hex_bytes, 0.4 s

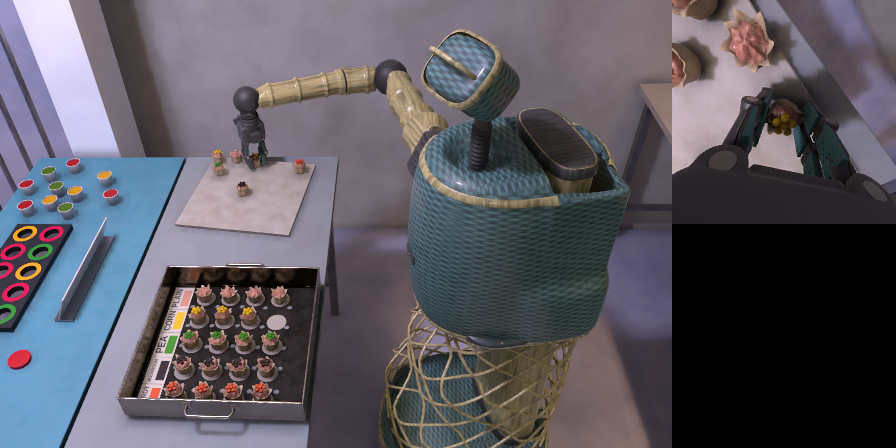R -341 1219 1776, -1 100 0, 89 1 45, 39. Base. Camera 1261, -3 65 76, 100 5 0

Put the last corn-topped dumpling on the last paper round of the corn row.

7FB8038008017FF809AE0800800800
